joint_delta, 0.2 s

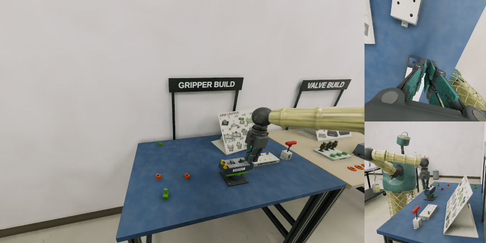R joints 149 56 32 113 -65 -76 -62, 643 -383 137, -1 -1 -100, -98 -18 1, 8. Torso joints 525. Base. Camera 142 -3 560, 92 -3 -39, -3 -100 0

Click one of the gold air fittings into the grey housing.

R492500497501498508499492 B500500500
